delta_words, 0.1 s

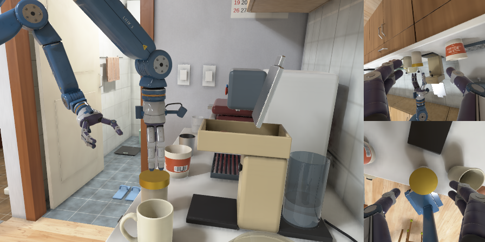R -63 255 657, 2 100 -1, 17 -1 -99, 99, tips 0 -59 146, 12 58 146, -12 58 147. L -259 287 903, 68 47 -56, 69 -16 71, 89, tips 0 54 145, 12 -52 147, -12 -53 147. Camera 418, 1 24 97, 100 -3 0

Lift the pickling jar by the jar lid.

R left 1 down 5 away 2 cw 3 tipleft 1t500500500i500500500m500500500 L right 2 down 8 near 4 tipnear 1 ccw 3 tipleft 2 close 1t500500500i500500500m500500500
